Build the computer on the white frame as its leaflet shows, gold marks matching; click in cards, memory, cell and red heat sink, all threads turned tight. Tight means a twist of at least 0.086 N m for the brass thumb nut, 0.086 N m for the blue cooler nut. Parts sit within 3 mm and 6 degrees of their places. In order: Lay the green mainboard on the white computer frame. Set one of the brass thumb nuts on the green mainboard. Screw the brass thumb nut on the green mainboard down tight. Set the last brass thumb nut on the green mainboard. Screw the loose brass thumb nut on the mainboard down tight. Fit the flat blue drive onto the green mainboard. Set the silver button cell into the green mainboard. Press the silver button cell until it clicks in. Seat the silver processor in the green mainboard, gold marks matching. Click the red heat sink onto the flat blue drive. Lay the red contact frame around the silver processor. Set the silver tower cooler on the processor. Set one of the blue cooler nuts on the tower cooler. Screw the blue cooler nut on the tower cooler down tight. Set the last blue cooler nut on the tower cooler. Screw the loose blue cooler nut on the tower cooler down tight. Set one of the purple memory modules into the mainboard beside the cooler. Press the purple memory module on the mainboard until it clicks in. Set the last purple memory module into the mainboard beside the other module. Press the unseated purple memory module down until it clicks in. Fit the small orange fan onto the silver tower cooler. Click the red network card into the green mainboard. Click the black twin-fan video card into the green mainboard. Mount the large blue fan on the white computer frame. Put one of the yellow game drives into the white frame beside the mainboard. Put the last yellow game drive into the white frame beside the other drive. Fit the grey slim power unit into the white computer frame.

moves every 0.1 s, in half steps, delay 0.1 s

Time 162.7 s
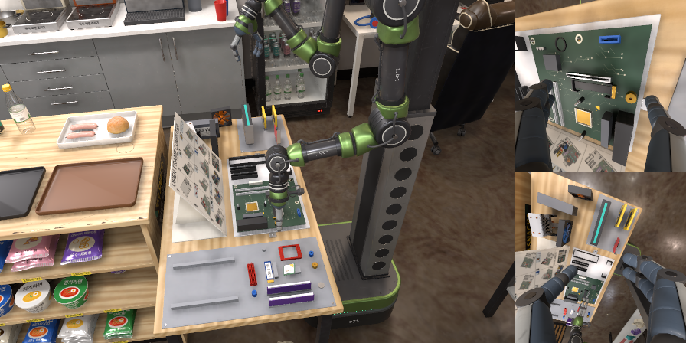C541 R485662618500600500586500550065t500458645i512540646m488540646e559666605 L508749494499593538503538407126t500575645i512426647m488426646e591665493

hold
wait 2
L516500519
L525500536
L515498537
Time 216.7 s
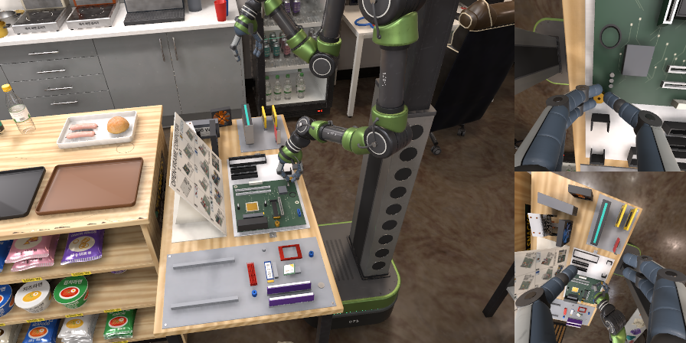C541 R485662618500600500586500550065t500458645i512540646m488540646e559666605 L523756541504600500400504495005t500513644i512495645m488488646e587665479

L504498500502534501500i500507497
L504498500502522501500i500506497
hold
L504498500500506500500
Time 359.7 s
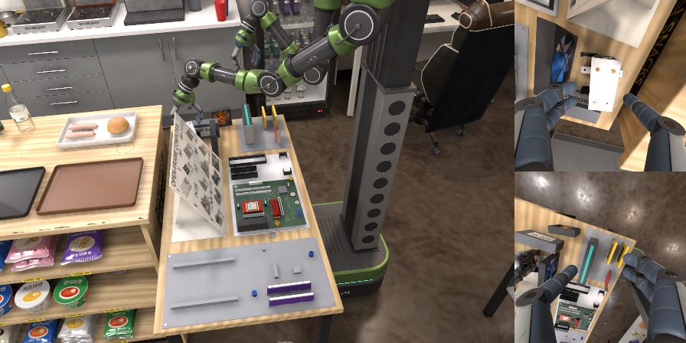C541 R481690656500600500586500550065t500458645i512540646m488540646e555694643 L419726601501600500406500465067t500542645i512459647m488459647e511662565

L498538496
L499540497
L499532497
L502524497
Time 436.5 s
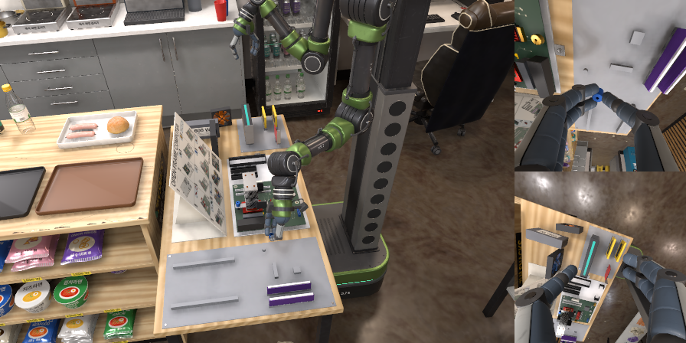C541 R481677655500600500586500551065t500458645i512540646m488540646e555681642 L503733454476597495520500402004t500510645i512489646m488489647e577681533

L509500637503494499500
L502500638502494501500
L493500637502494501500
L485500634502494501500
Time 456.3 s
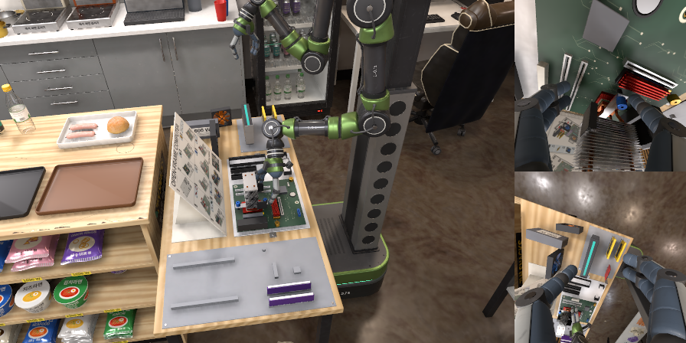C541 R481677655500600500586500551065t500458645i512540646m488540646e555681642 L497751519469594484544500410085t500551646i512450647m488450647e590680527

L465500511
L464500494
L464498478t500495501
L483498463t500491501
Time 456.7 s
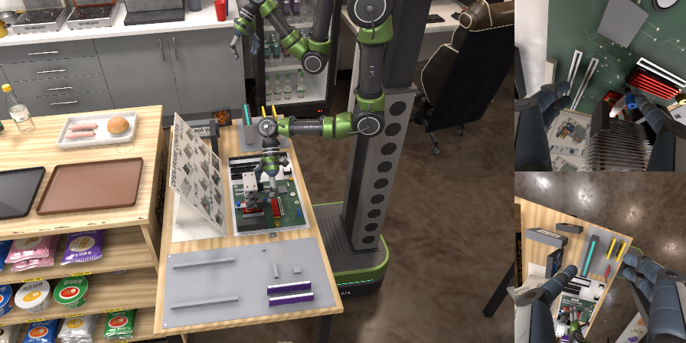C541 R481677655500600500586500551065t500458645i512540646m488540646e555681642 L494752520470594484545499411094t500560644i512450647m488450647e585680528

L513498461t500487502
L540498485t500489501
L551498517t500496500
L527498536t500501500
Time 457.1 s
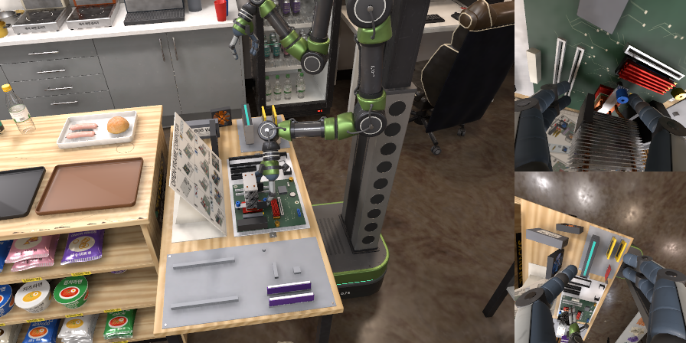C541 R480678655500600500586500551065t500458645i512540646m488540646e555681642 L495751515469594485544500410082t500548646i512450647m488450647e587680528

L498498534t500503500
L472500523t500503500
L462500512
L462500493
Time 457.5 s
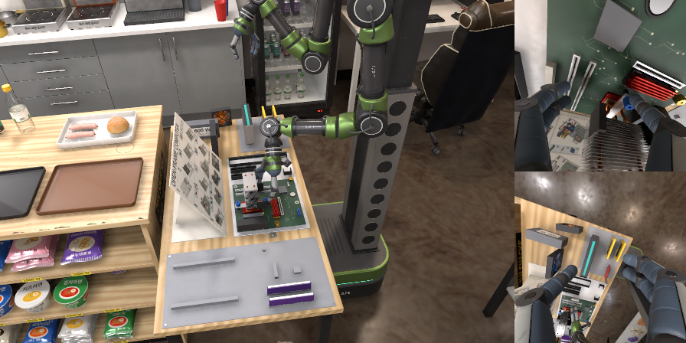C541 R481677655500600500586500551065t500458645i512540646m488540646e555681642 L496752521470594484544499410086t500553645i512450647m488450647e588680527

L464498478
L484496462t500492501
L509498456t500488501
L521500466t500489501
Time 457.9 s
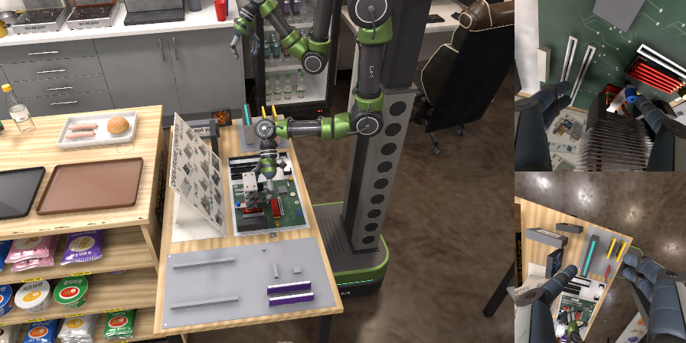C541 R481677655500600500586500551065t500458645i512540646m488540646e555681642 L492751517469594485545500411089t500555645i512450647m488450647e584681528

L520500479t500496500
Lt500501500
L507498497t500503500
hold
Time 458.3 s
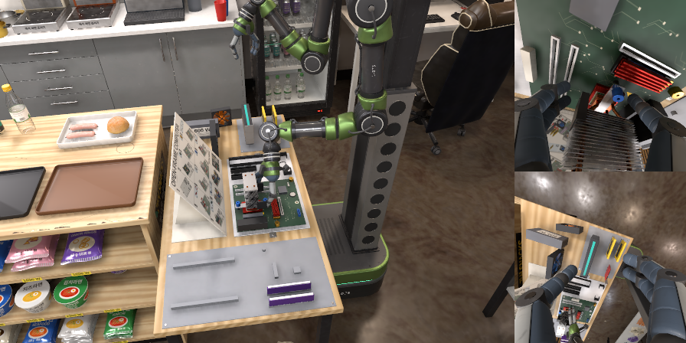C541 R481677655500600500586500551065t500458645i512540646m488540646e555681642 L494751513469594485544500410083t500549645i512450647m488450647e588680529

hold
hold
hold
hold
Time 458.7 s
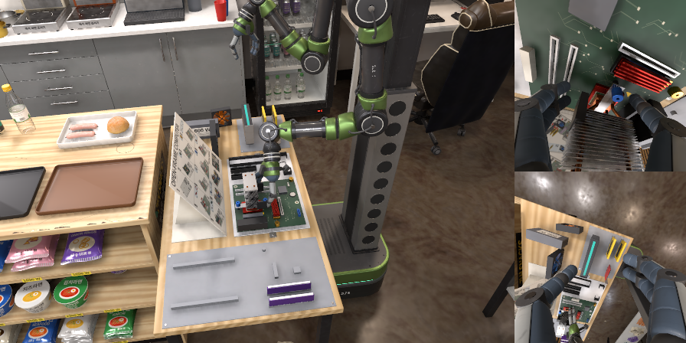C541 R481678655500600500586500551065t500458645i512540646m488540646e555681642 L494751513469594485544500410085t500551646i512450647m488450647e588680529

L521498520
L531500538
L519500545
L493500538
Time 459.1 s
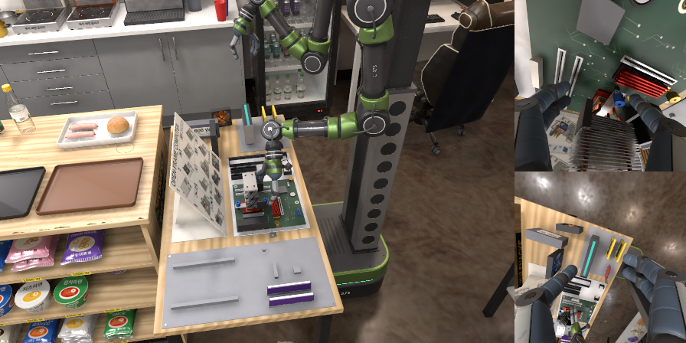C541 R481677655500600500586500551065t500458645i512540646m488540646e555681642 L497751517469594484544500410085t500551646i512450647m488450647e589680528

L474498524
L465498511
L464498494
L464498478
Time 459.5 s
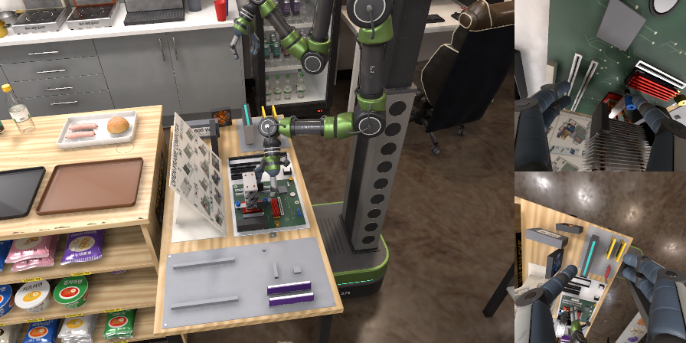C541 R481677655500600500586500551065t500458645i512540646m488540646e555681642 L495752521470594484545499411091t500557645i512450647m488450647e586680527

L484496462t500491501
L511498460t500487502
L539500487t500489501
L548500518t500496500
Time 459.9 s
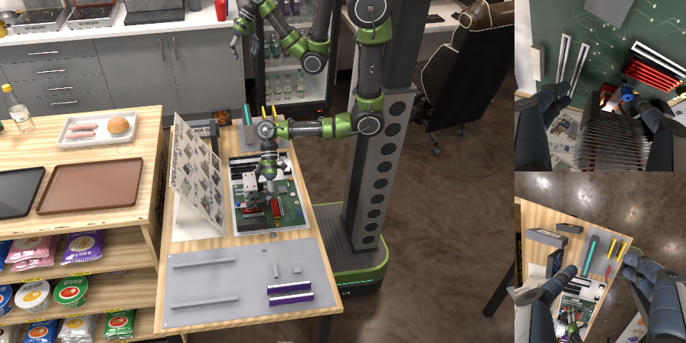C541 R481678655500600500586500551065t500458645i512540646m488540646e555681642 L493752515469594485544500410084t500551646i512450647m488450647e585680528

L527498536t500501500
L498498534t500503500
L475498522t500503500
L463500510
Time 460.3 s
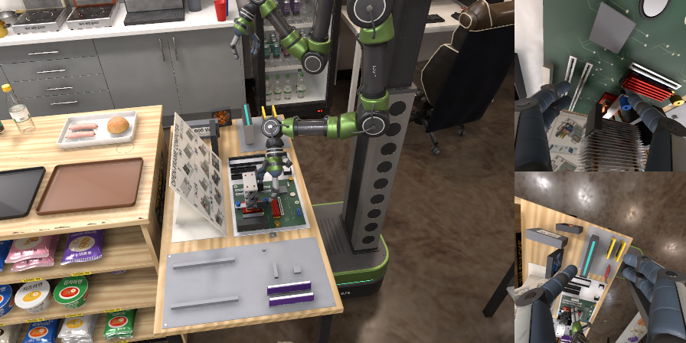C541 R481677655500600500586500551065t500458645i512540646m488540646e555681642 L497751520469594485544500410084t500550646i512450647m488450647e589680527

L462498493
L463498477
L483496463t500492501
L513498461t500488501
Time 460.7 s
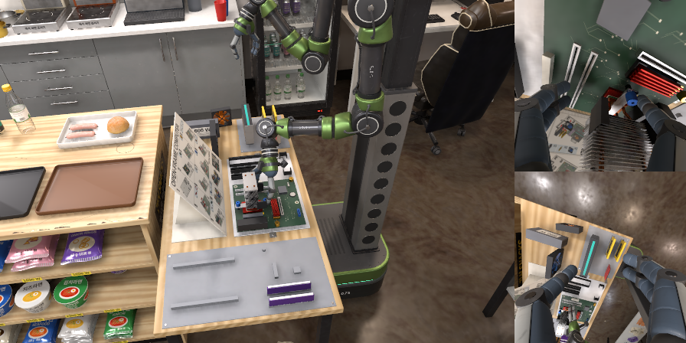C541 R481677655500600500586500551065t500458645i512540646m488540646e555681642 L492751518470594484545500411093t500560644i512450647m488450647e584681528

L540500485t500489501
L549500516t500496500
L527498536t500501500
L498498534t500503500
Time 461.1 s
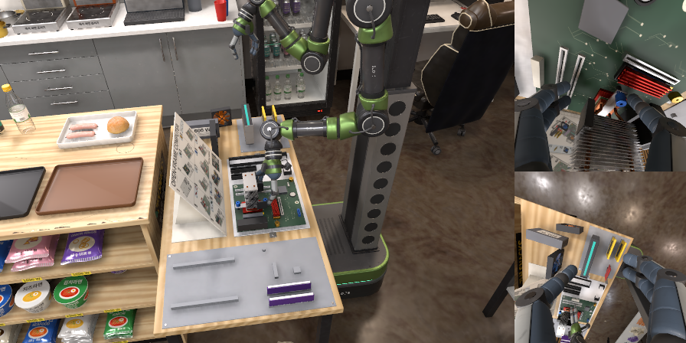C541 R481678655500600500586500551065t500458645i512540646m488540646e555681642 L497751517469594485544500410082t500549645i512450647m488450647e589680528

L474498524
L463500510
L462500493
L464498478
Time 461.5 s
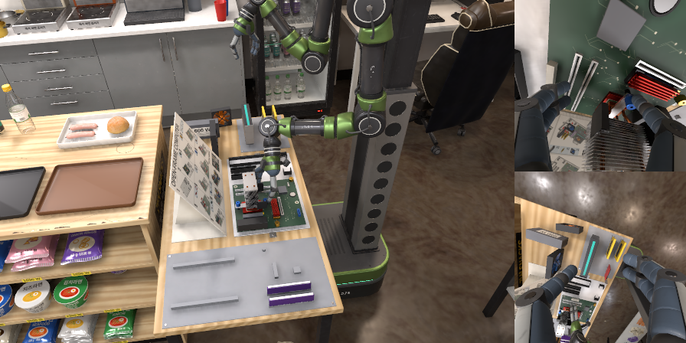C541 R481677655500600500586500551065t500458645i512540646m488540646e555681642 L495752521470594484545499411090t500557645i512450647m488450647e586680527

L483496463t500492501
L513498461t500488502
L540500485t500489501
L549500516t500495501
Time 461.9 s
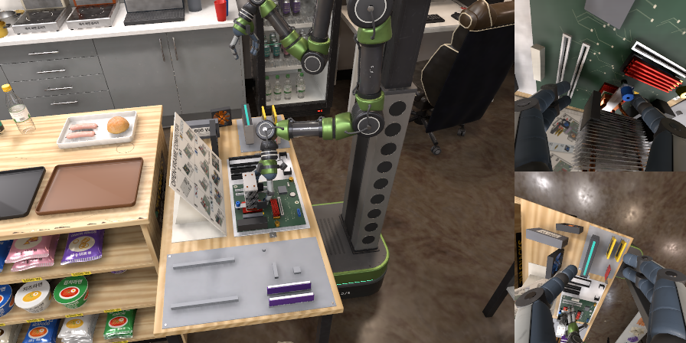C541 R481678655500600500586500551065t500458645i512540646m488540646e555681642 L493752515469594485544500410085t500551646i512450647m488450647e585680528

L525498539t500501500
L494498541
L469498530
L461500518t500502500
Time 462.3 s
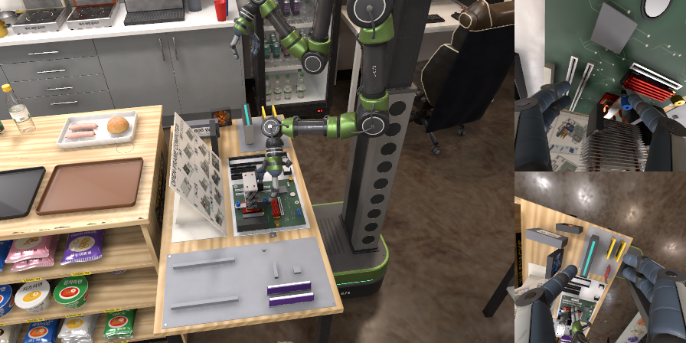C541 R481677655500600500586500551065t500458645i512540646m488540646e555681642 L496751521469594485544500410084t500551646i512450647m488450647e589680527

L460498496
L463496477t500496500
L479496454t500494501
L500496443t500494501
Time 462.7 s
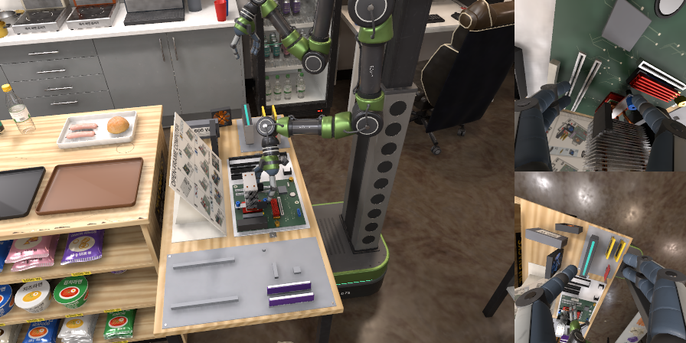C541 R482677655500600500586500551065t500458645i512540646m488540646e555681642 L495752521472595484547499412088t500555645i512450647m488450647e584681528

L521500470t500492501
L541504509500506500500t500493501
L523500538t500499500
L497498543t500502500
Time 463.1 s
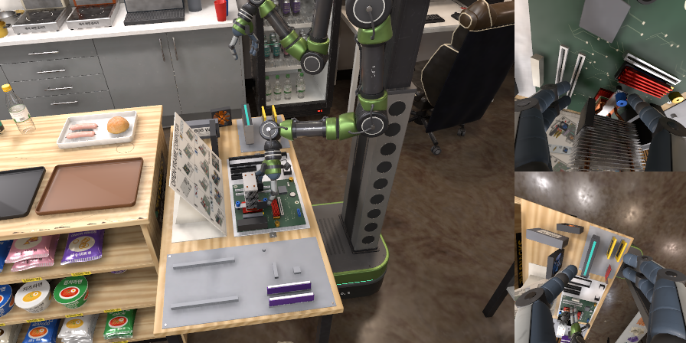C541 R480678654500600500586500551065t500458645i512540646m488540646e555681642 L496752517469594485545500410082t500549646i512450647m488450647e589680528

L473496533
L462498516
L460498496
L462498474
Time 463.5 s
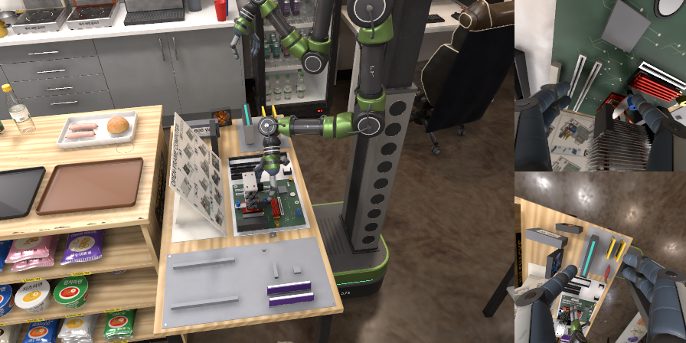C541 R481677655500600500586500551065t500458645i512540646m488540646e555681642 L495752522470594484545499411089t500556645i512450647m488450647e586680527

L480496452t500495500
L497496440t500496501
L498498447
L501504465
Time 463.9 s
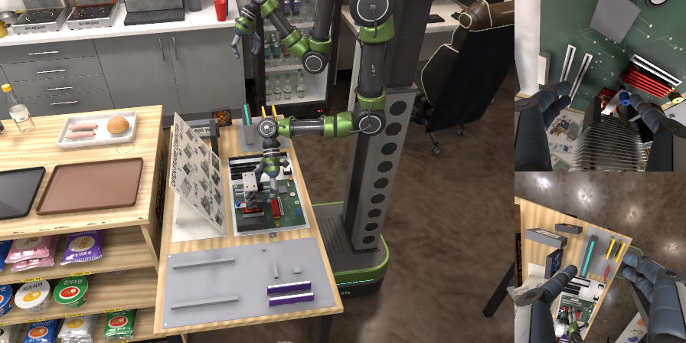C541 R482677656500600500586500551065t500458645i512540646m488540646e555681642 L494751516470594484547500412085t500552645i512450647m488450647e585680528

hold
Lt500501500
hold
hold
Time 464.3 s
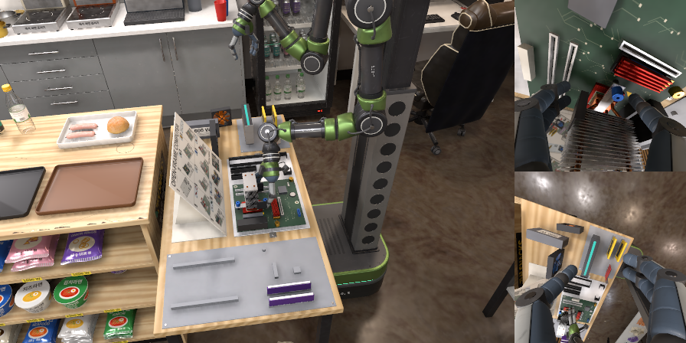C541 R480678655500600500586500551065t500458645i512540646m488540646e555681642 L494752513469594485544500410084t500551646i512450647m488450647e587680529

hold
L498500499
L497502498
hold
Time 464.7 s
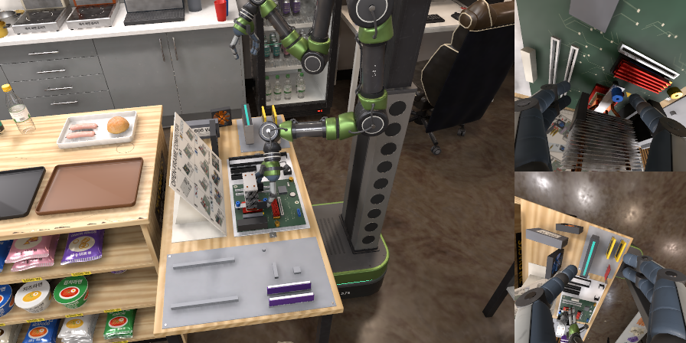C541 R481678655500600500586500551065t500458645i512540646m488540646e555681642 L495751513469594485544500410085t500551646i512450647m488450647e588680529

hold
hold
L521498520
L532498539
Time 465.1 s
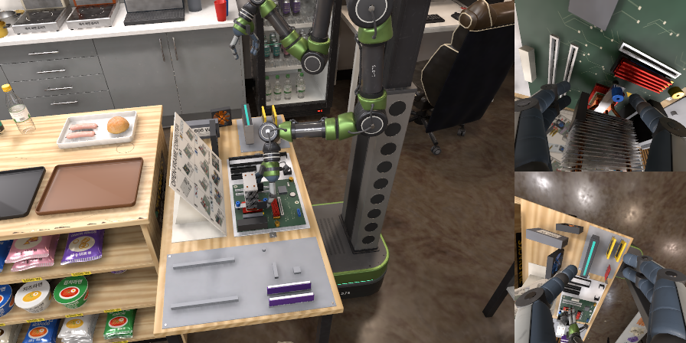C541 R481677655500600500586500551065t500458645i512540646m488540646e555681642 L494752513469594485544500410085t500551646i512450647m488450647e588680529

L519500549
L491500544
L469500530
L461498518
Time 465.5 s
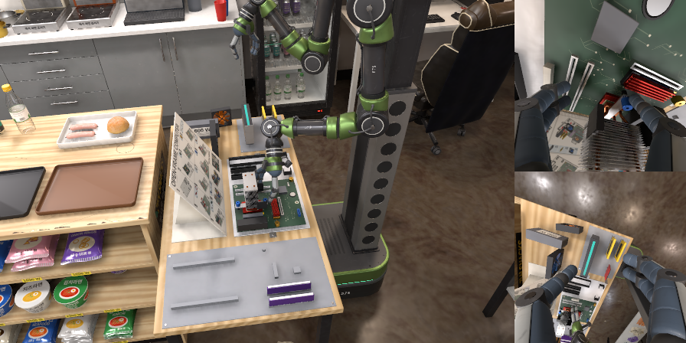C541 R481677655500600500586500551065t500458645i512540646m488540646e555681642 L496752521469594484544500410086t500552646i512450647m488450647e589680527

L460498496
L460496477t500494500
L481496455t500490501
L506496449t500486502
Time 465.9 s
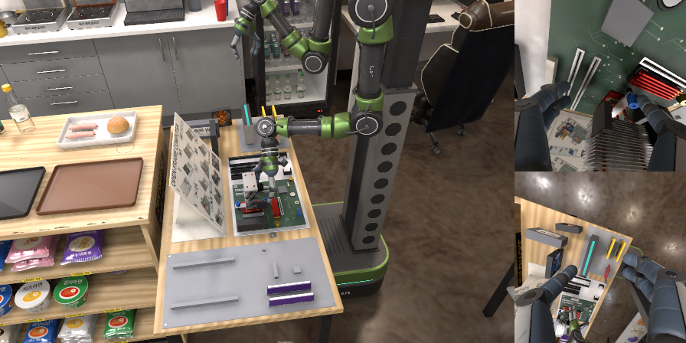C541 R482677655500600500586500551065t500458645i512540646m488540646e555681642 L493752520471594484547499412095t500562644i512450647m488450647e584681528

L535500477t500485502
L548500513t500490501
L525498539t500501500
L495498542t500504500
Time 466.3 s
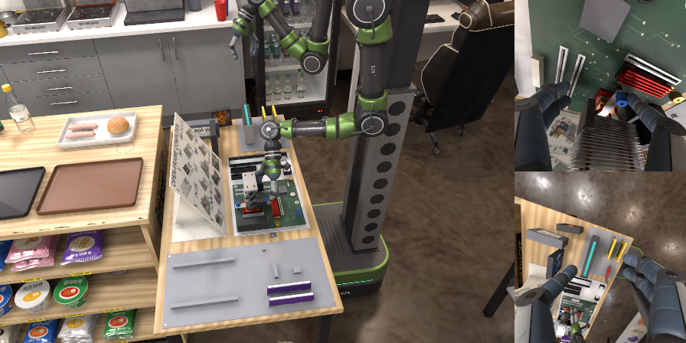C541 R480678655500600500586500551065t500458645i512540646m488540646e555681642 L497752517469594485544500410080t500547646i512450647m488450647e589680528

L471498532
L461500518
L460498496
L461498476t500496500
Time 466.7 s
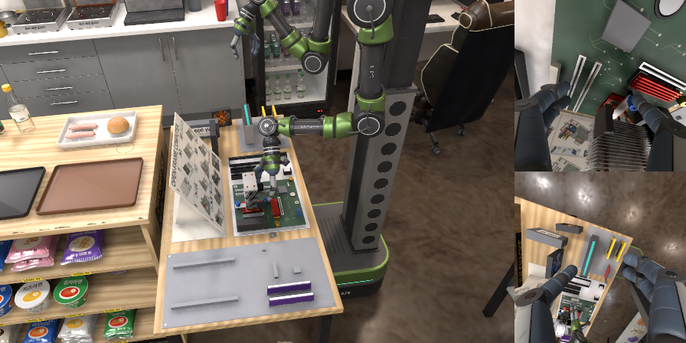C541 R481677655500600500586500551065t500458645i512540646m488540646e555681642 L495752522471594484545499411089t500556645i512450647m488450647e586680527

L480496452t500494500
L496496439
L496498446t500499501
L502504466t500496501
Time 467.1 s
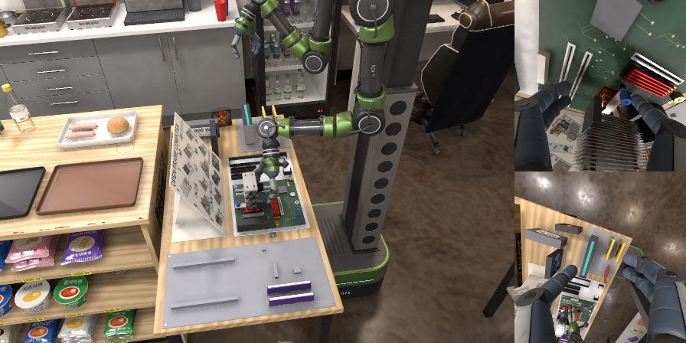C541 R482677656500600500586500551065t500458645i512540646m488540646e555681642 L494751516469594484547500412086t500552645i512450647m488450647e585680529

Lt500499500
Lt500501500
L508496503
hold
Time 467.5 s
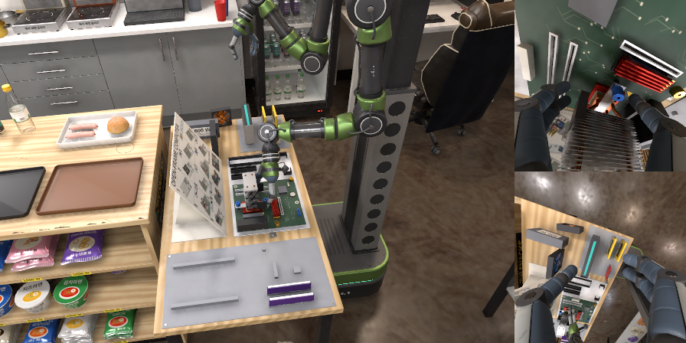C541 R481678655500600500586500551065t500458645i512540646m488540646e555681642 L494752513469594485544500410084t500551645i512450647m488450647e587680529

hold
hold
hold
hold
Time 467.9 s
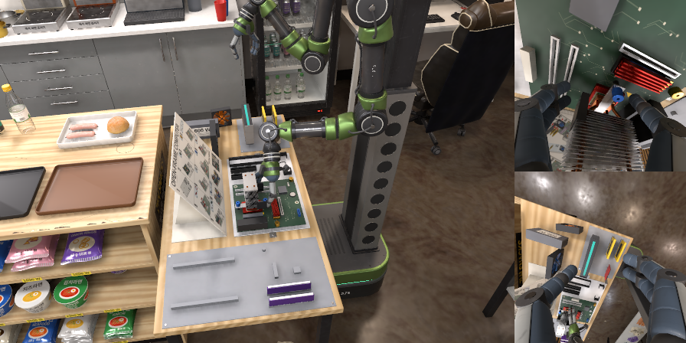C541 R481678655500600500586500551065t500458645i512540646m488540646e555681642 L494752513469594485544500410085t500551646i512450647m488450647e588680529

hold
hold
hold
L519498519
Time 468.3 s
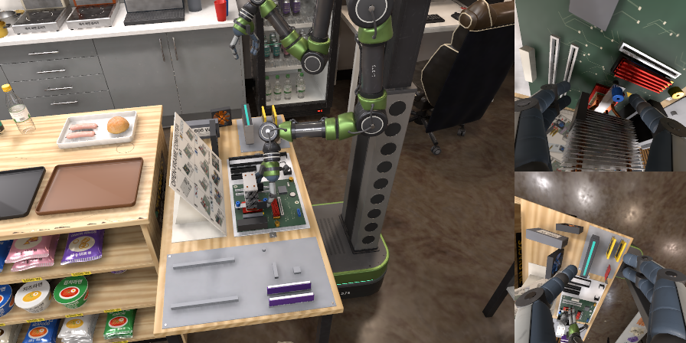C541 R481677655500600500586500551065t500458645i512540646m488540646e555681642 L494752513469594485544500410085t500551646i512450647m488450647e588680529

L531500538
L518500547
L491500544
L474498531
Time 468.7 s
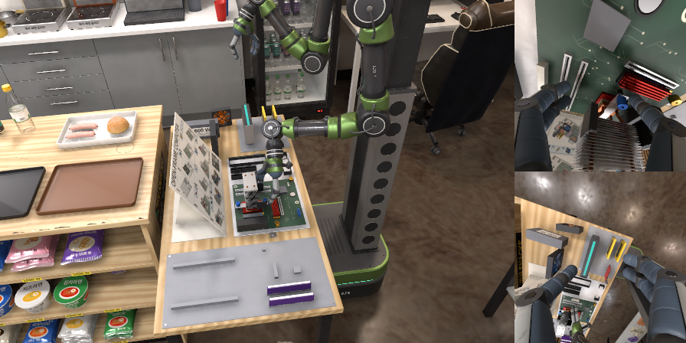C541 R481677655500600500586500551065t500458645i512540646m488540646e555681642 L497752519469594484544500410085t500551646i512450647m488450647e590680527

L470498519
L471498505
L469498497t500494501
L472496496t500491501
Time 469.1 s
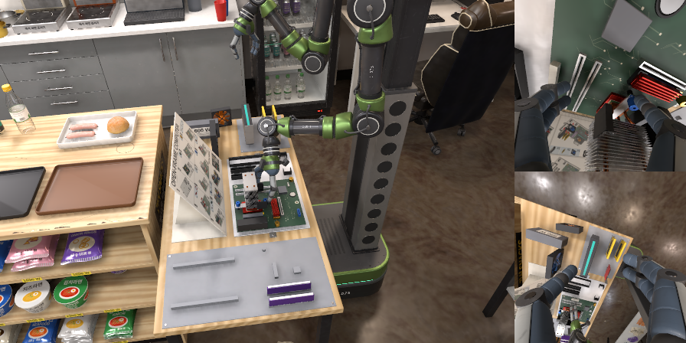C541 R481677655500600500586500551065t500458645i512540646m488540646e555681642 L495752522471594484546499411092t500559644i512450647m488450647e585680527

L473496498t500489501
Lt500487502
Lt500485502
Lt500483502
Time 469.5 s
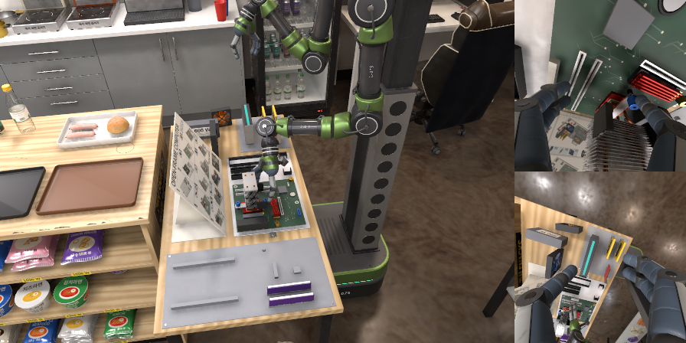C541 R482677655500600500586500551065t500458645i512540646m488540646e555681642 L494752521471594483547499412094t500560644i512450647m488450647e584681528

Lt500481502
Lt500480502
Lt500478502
L477496500t500477501
L475496494t500476501
L473496490t500476501
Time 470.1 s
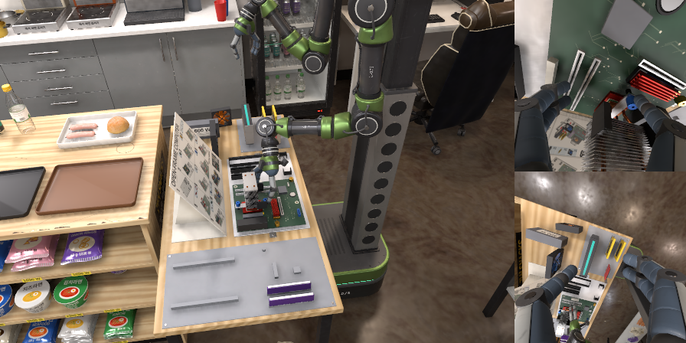C541 R482677655500600500586500551065t500458645i512540646m488540646e555681642 L494752520471594483548499412091t500558645i512450647m488450647e583681528

L472496488t500476501
Lt500477500
Lt500477500
hold
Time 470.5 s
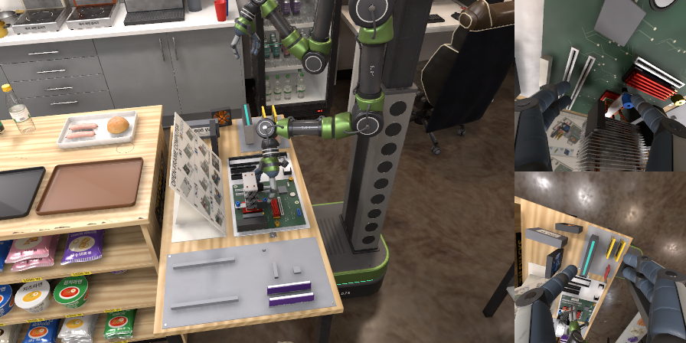C541 R482677655500600500586500551065t500458645i512540646m488540646e555681642 L495752519472594483548499412086t500553645i512450647m488450647e584681528

Lt500478500
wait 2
L471498498
L472498496
L475496494
L475496494
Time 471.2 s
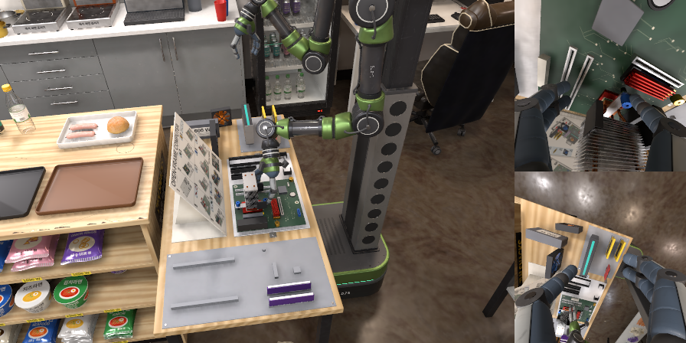C541 R482677655500600500586500551065t500458645i512540646m488540646e555681642 L495752518472594483548499412084t500551646i512450647m488450647e584681528

hold
hold
Lt500484500
hold
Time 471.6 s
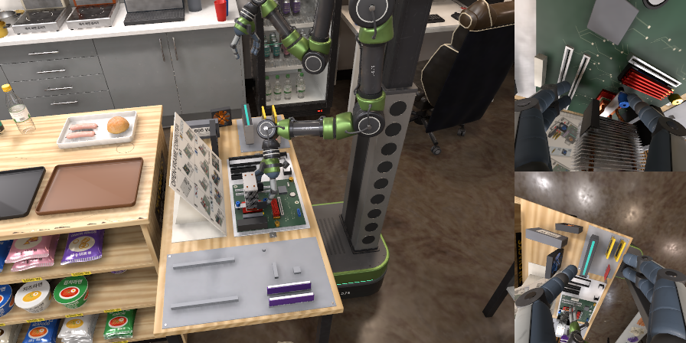C541 R482677655500600500586500551065t500458645i512540646m488540646e555681642 L495752517472594483548499412082t500548646i512450647m488450647e585680528

Lt500485500
Lt500486500
Lt500487500
Lt500488500
hold
L471498498t500489500
L470498495t500489500
L470498495t500489500
L482498498
L490498501
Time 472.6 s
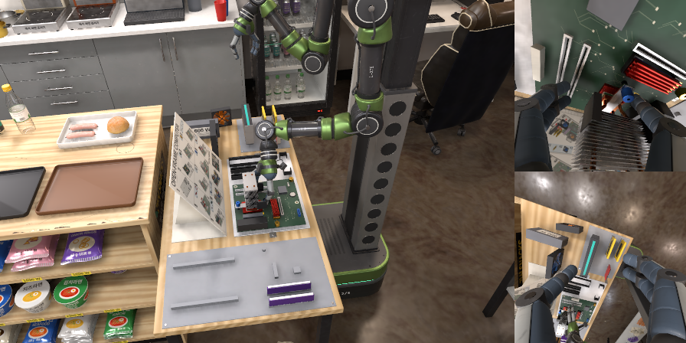C541 R481677655500600500586500551065t500458645i512540646m488540646e555681642 L492752516470594484546500411083t500550646i512450647m488450647e584681529

L501498498t500491500
L508498491t500493500
L516498486t500495500
L521498485t500497500
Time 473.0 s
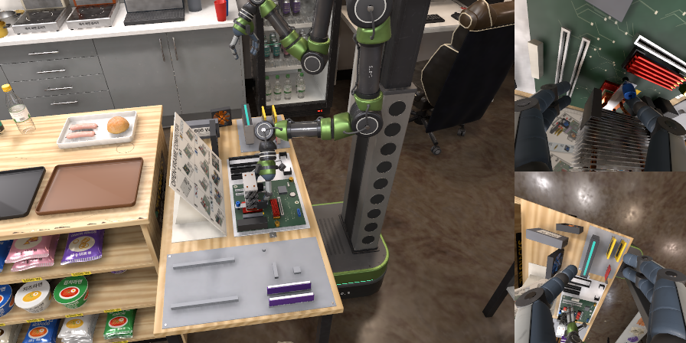C541 R481677655500600500586500551065t500458645i512540646m488540646e555681642 L491752515469594485544500410077t500544646i512450647m488450647e584681529

L523498489t500501500
Lt500503500
Lt500506500
L504500498t500507500
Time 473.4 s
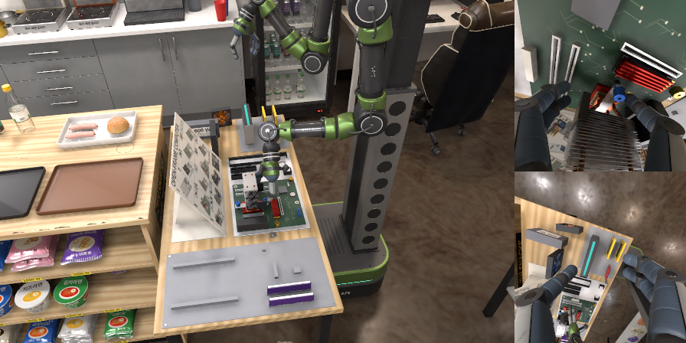C541 R481677655500600500586500551065t500458645i512540646m488540646e555681642 L494751514469594485544500410078t500544646i512450647m488450647e587680529

Lt500506500
hold
hold
hold
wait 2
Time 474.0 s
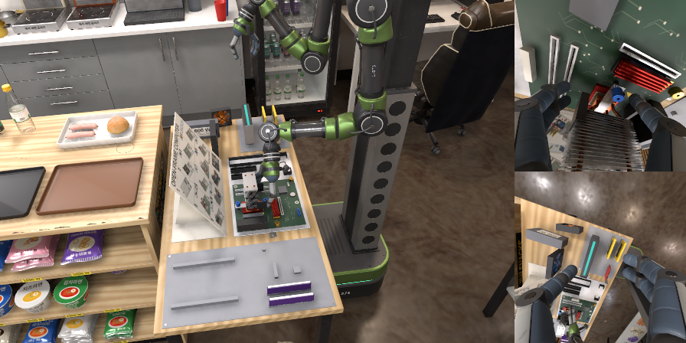C541 R481677655500600500586500551065t500458645i512540646m488540646e555681642 L494752513469594485544500410084t500551646i512450647m488450647e588680529

L517492503
L531486507
L548480513
L554476515
L557476514
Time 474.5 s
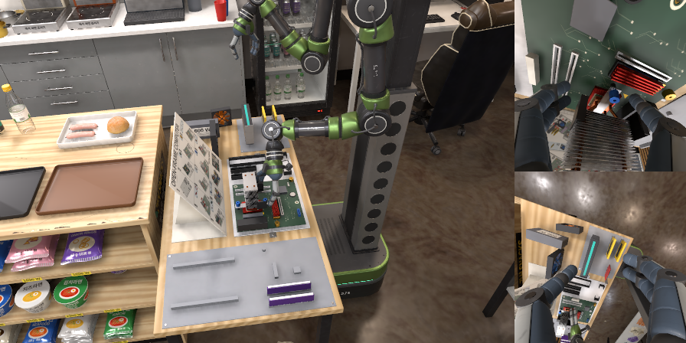C541 R481678655500600500586500551065t500458645i512540646m488540646e555681642 L498750514469594485544500410084t500551646i512450647m488450647e591679528

L551478513
L539482510
L528488508
hold
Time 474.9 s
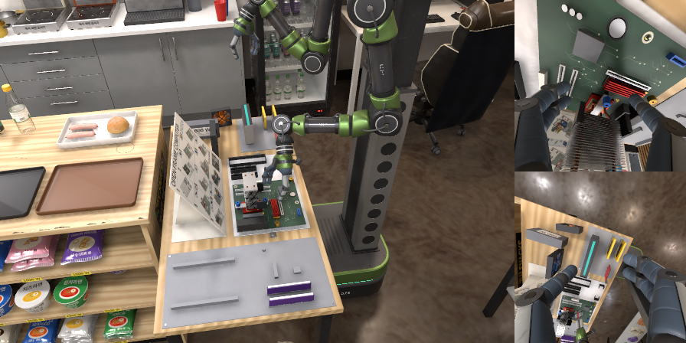C541 R481677655500600500586500551065t500458645i512540646m488540646e555681642 L506746517469594485544500410085t500551646i512450647m488450647e599677525

L508496503
hold
L503498499
hold
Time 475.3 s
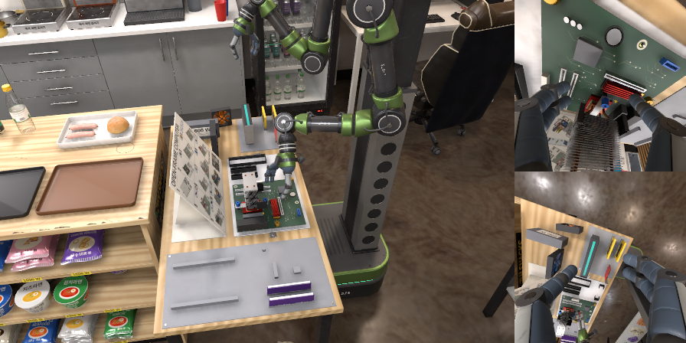C541 R481678655500600500586500551065t500458645i512540646m488540646e555681642 L508745517469594485544500410085t500551646i512450647m488450647e601677524

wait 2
L501484498t500497500i500504500m500504500
L500468496501502498500t500489500i500512500m500512500
L497442486502504497500i500512500m500512500
L494424472503506495500t500489500i500512500m500512500
